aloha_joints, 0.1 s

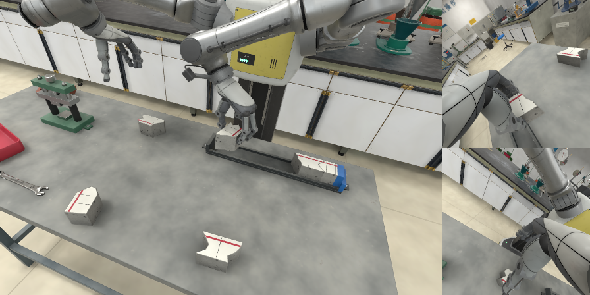R joints 84 81 -80 96 -55 115 39, 448 -367 209, 0 0 -100, -100 6 0, 104, tips 9 -10 133, 25 112 135, 7 113 135, -11 113 131. L joints 111 28 -100 98 -82 99 -15, 501 32 127, 6 0 -100, -20 -98 -1, 43, tips 13 -16 134, 26 -76 135, 7 -76 135, -11 -47 60. Torso joints 622. Base. Camera 1003 157 520, -72 -22 -65, -35 93 7
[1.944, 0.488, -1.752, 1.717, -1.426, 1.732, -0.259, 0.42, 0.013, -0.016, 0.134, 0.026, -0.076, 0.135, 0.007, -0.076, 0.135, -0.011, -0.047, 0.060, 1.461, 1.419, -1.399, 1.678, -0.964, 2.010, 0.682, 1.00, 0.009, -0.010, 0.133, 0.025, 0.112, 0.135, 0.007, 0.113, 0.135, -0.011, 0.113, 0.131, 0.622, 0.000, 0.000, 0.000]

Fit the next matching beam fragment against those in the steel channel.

[1.915, 0.529, -1.771, 1.699, -1.302, 1.754, -0.043, 0.27, 0.018, -0.062, 0.118, 0.023, -0.052, 0.127, 0.005, -0.053, 0.126, -0.011, -0.047, 0.060, 1.461, 1.419, -1.400, 1.678, -0.964, 2.010, 0.682, 1.00, 0.009, -0.010, 0.133, 0.025, 0.112, 0.135, 0.007, 0.113, 0.135, -0.011, 0.113, 0.131, 0.622, 0.000, 0.000, 0.000]
